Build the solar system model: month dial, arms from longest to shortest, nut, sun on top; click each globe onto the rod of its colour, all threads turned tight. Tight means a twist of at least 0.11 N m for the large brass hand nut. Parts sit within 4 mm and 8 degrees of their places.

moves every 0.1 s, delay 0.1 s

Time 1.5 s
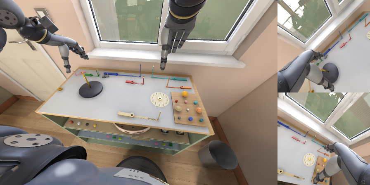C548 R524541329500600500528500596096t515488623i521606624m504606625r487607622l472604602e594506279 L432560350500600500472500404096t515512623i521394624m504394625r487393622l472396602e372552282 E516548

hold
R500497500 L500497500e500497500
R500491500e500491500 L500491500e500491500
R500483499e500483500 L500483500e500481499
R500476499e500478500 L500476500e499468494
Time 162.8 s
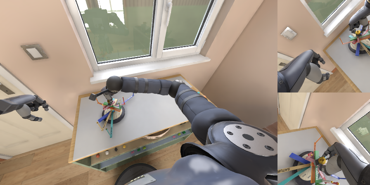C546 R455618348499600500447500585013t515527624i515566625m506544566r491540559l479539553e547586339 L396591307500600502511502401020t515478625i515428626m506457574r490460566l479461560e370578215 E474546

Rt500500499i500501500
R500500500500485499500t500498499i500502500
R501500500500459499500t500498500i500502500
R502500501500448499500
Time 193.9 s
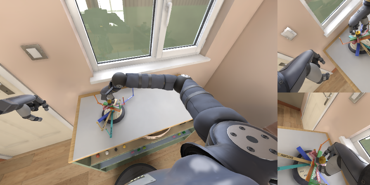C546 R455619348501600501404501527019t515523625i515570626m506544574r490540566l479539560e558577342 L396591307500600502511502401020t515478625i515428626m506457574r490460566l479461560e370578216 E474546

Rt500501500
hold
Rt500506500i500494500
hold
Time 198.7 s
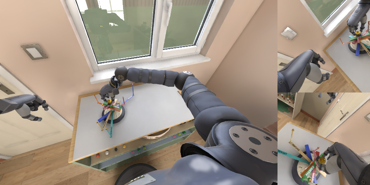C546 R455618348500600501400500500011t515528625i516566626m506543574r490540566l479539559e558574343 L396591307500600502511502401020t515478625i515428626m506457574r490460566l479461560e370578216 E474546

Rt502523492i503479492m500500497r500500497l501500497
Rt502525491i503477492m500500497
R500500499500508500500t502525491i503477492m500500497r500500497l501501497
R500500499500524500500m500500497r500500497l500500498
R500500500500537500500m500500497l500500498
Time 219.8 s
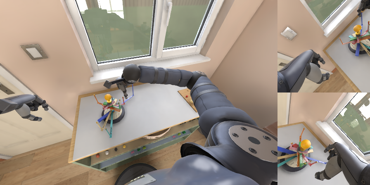C546 R482605355499600502450498587046t515505622i515587622m507544574r490540566l479539559e578572339 L396591307500600502511502401020t515478625i515428626m506457574r490460566l479461560e370578216 E474546

R552513511500517500500t501509486i501489487
R552512511500517500500t501511490i501490493
R553513510500516499500t501511497i501491499
R553513510500516499500t501508499i501495500
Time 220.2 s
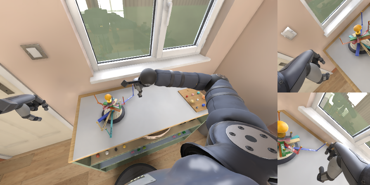C546 R502610359499600502471498596028t516517607i516574608m507544574r490540566l479539559e591572333 L396590307500600502511502401020t515478625i515428626m506457574r490460566l479461560e370578216 E474546

R552513509500517500500t500502500i500496500
R552513508500517500500
R552513508500517500500t500499500
R553514507500516500500t500503500
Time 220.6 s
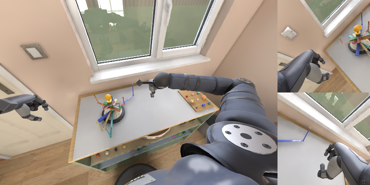C546 R528616364500600502498498600018t517523607i517568608m507544574r490540566l479539559e610567319 L396590307500600502511502401020t515478625i515428626m506457574r490460566l479461560e370578216 E474546

R553514506500516499500t500503499i501496499m500500499
R553514505500517499500t500502500i500500501m499500500
R552514503500517500500t500503499i500497499m500500499
R553514502500517500500t500501500i499502500m500500501
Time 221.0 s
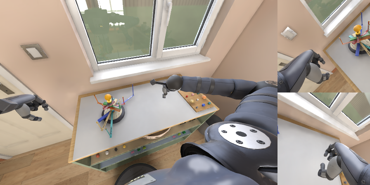C546 R548622366501600502520498598014t517526606i518566607m506544574r490540566l479539559e618562311 L396590307500600502511502401020t515478625i515428626m506457574r490460566l479461560e370578216 E474546

R553514500500517500500
R553514498500516500500
R553514496500516500500t500499500i500501500
R553513494500517499500
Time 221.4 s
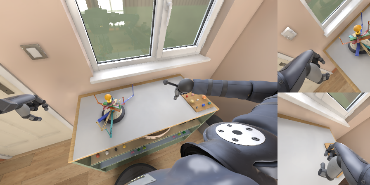C546 R571628366501600502544498590014t517527606i517567607m506544575r490540566l479539559e624554300 L396590307500600502511502401020t515478625i515428626m506457574r490460566l479461560e370578216 E474546

R552513492500517499500
R552514490500516500500e505489484
R551516489500515500500e506491483
R550518489500514500500
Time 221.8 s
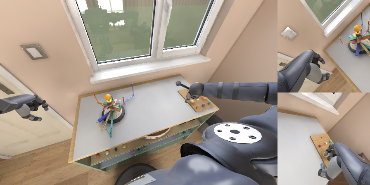C546 R594634363501600502565498576015t517526606i517568607m506544575r490540566l479539559e628548292 L396591307500600502511502401020t515478625i515428626m506457574r490460566l479461560e370578216 E474546

R544522489500511499500
R536524491500506499500
R522522495500503500500
R510518498500501500500
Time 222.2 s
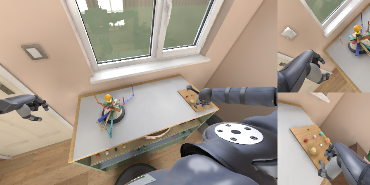C546 R613644359502600502576498565015t517526606i517568607m506544575r490540566l479539559e629546289 L396591307500600502511502401020t515478625i515428626m506457574r490460566l479461560e370578216 E474546

R502510500
hold
R500500500
hold
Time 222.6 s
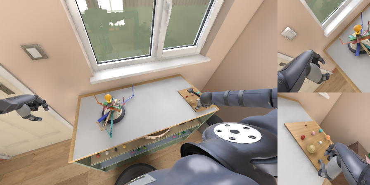C546 R616649358502600502576498564015t517526606i517568607m506544575r490540566l479539559e628547290 L396591307500600502511502401020t515478625i515428626m506457574r490460566l479461560e370578216 E474546

R500501500
R499505500
R499509499
R500510499
R500509500
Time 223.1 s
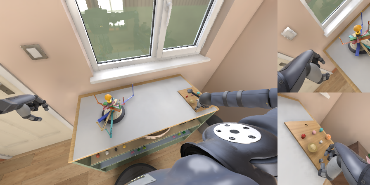C546 R616651358502600501576498565015t517526606i517568607m506544575r490540566l479539559e628548292 L396591307500600502511502401020t515478625i515428626m506457574r490460566l479461560e370578216 E474546

R500506500
R500502500
hold
Rt501504500i501496500
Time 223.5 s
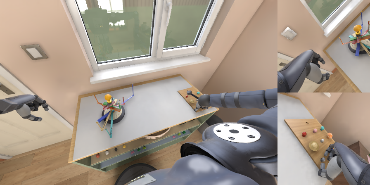C546 R616653358502600502576498565015t517526606i517568607m506544575r490540566l479539559e627549293 L396591307500600502511502401020t515478625i515428626m506457574r490460566l479461560e370578216 E474546

hold
Ri500495500
Rt500502500i500495500
Rt500502500i500495500
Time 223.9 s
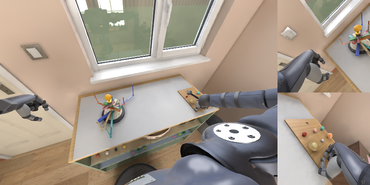C546 R616653358502600502576498565009t518530606i518563608m506544575r490540566l479539559e628549293 L396591307500600502511502401020t515478625i515428626m506457574r490460566l479461560e370578216 E474546

Rt500502500i501495500
Rt500503500i501495500
Rt500503500i501495500
Rt500500499i500499499
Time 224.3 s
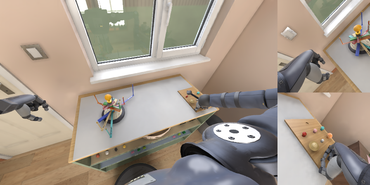C546 R616653358502600502576498565003t517533606i519558608m506544575r490540566l479539559e628549293 L396591307500600502511502401020t515478625i515428626m506457574r490460566l479461560e370578216 E474546

Rt500502498i500497497m500500498r500500499l500500499
Rt501506497i501494496m500500497r500500497l500500497
Rt501507497m500500497l501500497
R500498500t501507497i501493497m500500497r500500497
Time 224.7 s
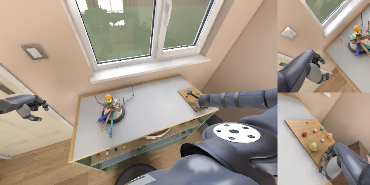C546 R616653358502600502576498565002t518534606i519557607m506544572r490540564l479539557e628549293 L396591307500600502511502401020t515478625i515428626m506457574r490460566l479461560e370578216 E474546

R500490500i501492497m500500497r500500497l501501498
R497480501500499500500m500500497l500500498
R481476504500496500500m500500497r500500497l500500498
R463477508500492500500m500500497r500500497l500500498
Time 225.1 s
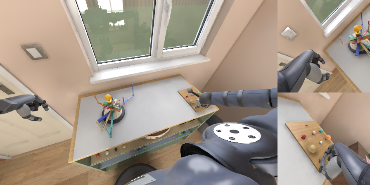C546 R614648359502600502576498565002t518534606i518557608m507544569r491540561l479540555e628547291 L396591307500600502511502401020t515478625i515428626m506457574r490460566l479461560e370578216 E474546

R454481511500487500500
R453485512500484500500m500500497r499501498l500501498
R454488511500482501500
R454489509500481501500m500500497
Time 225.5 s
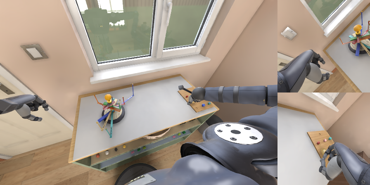C546 R595640363502600502561497579002t518534606i518557608m507544565r490540558l479540552e628549293 L396591307500600502511502401020t515478625i515428626m506457574r490460566l479461560e370578216 E474546

R454488507500480500500m500501498r500501499l500501499
R454488506500481500500
R454488505500481500500
R454488504500481500500r500502499
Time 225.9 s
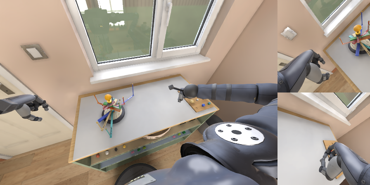C546 R575635366501600502536498593002t518534606i518557608m507545563r490541557l478541551e626553297 L396591307500600502511502401020t515478625i515428626m506457574r490460566l479461560e370578216 E474546

R454488503500481500500
R454488501500481501500
R454488500500481501500
R454488499500481500500
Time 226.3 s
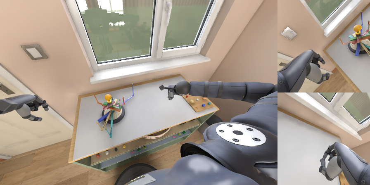C546 R555630367500600502508498600002t518534606i518557608m507545563r490543556l478542551e623558304 L396591307500600502511502401020t515478625i515428626m506457574r490460566l479461560e370578216 E474546

R454488498500481500500
R454488498500481501500
R454488498500481501500e483510521
R454488496500481500500
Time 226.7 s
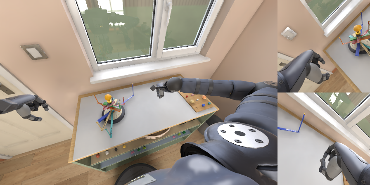C546 R535624366500600502479498598002t518534606i518557608m507545563r490543556l478542551e617564312 L396591307500600502511502401020t515478625i515428626m506457574r490460566l479461560e370578216 E474546

R454488496500481500500
R454488495500482500500
R454488495500482500500
R454489494500481501500
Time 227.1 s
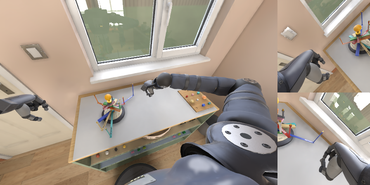C546 R515619364500600502453498588002t518534606i518557608m507545563r490543556l478542551e608568321 L396591307500600502511502401020t515478625i515428626m506457574r490460566l479461560e370578216 E474546

R454489493500481501500
R454488493500481500500e470504521
R454489492500481500500e466501521
R453490492500481501500e466501519
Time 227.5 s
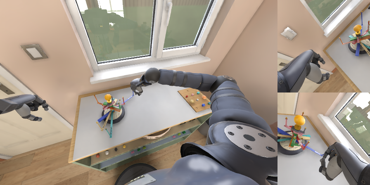C546 R492614361499600502427498568002t518534606i518557608m507545563r490543556l478542551e591571333 L396591307500600502511502401020t515478625i515428626m506457574r490460566l479461560e370578216 E474546

R452492492500482501500e462502518
R451494492500483500500
R452497493500488500500
R455500495500493501500
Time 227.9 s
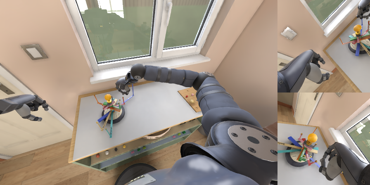C546 R474611357499600501413498550002t518534606i518557608m507545563r490543556l478542551e578572339 L396591307500600502511502401020t515478625i515428626m506457574r490460566l479461560e370578216 E474546

R467503497500496501500
R479504499
R491502500
R498501500
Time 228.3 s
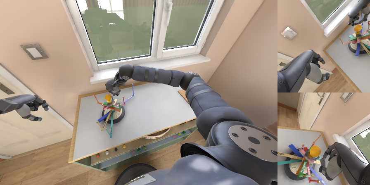C546 R461612356498600501411498546002t518534606i518557608m507545563r490543556l478542551e564574342 L396591307500600502511502401020t515478625i515428626m506457574r490460566l479461560e371578216 E474546

hold
hold
R495500499501500500500
R491501498
R492502498501500501500
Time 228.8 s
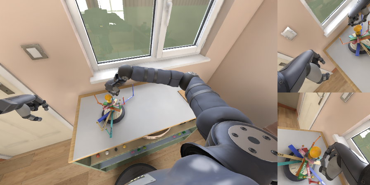C546 R459612356498600502411497546002t518534606i518557608m507545563r490543556l478542551e561575342 L396591307500600502511502401020t515478625i515428626m506457574r490460566l479461560e370578216 E474546

R496503499
R499503499
R500504499
R501504501
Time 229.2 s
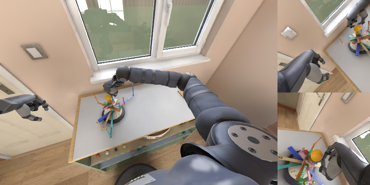C546 R458613356497600502411496546002t518534606i518557608m507545563r490543556l478542551e561575342 L396591307500600502511502401020t515478625i515428626m506457574r490460566l479461560e370578216 E474546

R501504502
R501503502
hold
hold
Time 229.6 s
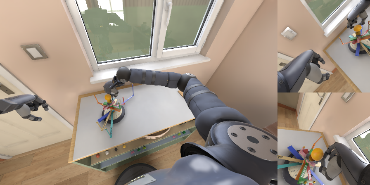C546 R458615356497600502411496546002t518534606i518557608m507545563r490543556l478542551e561576342 L396591307500600502511502401020t515478625i515428626m506457574r490460566l479461560e370578216 E474546

Rt500506497i502492495
Rt499505498i501494496
Rt500502499i500498499
Rt500499500i499501500
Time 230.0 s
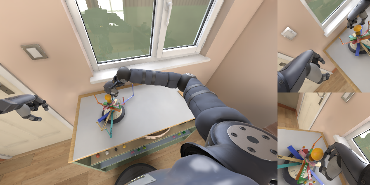C546 R458615356497600502411496546002t518534606i518557608m507545563r490543556l478542551e561576342 L396591307500600502511502401020t515478625i515428626m506457574r490460566l479461560e370578216 E474546

Rt501497500i500502500
Rt501496500i500503500
Rt500497500i500502500
R500499500t500499500i500503500m500500501r500500501l500500501
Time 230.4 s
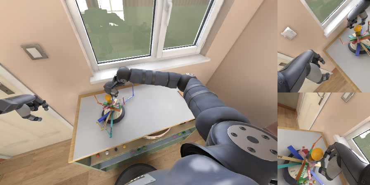C546 R458615356497600502411496546006t518531606i518559608m507545563r490543556l478542551e561576342 L396591307500600502511502401020t515478625i515428626m506457574r490460566l479461560e370578216 E474546

R499495499t499502500m500499505r500498504
R499491498t499504500i500495500m500498511r500497510l501497508
R499491498t499505500i500495500
R500494498t500504500i501495500
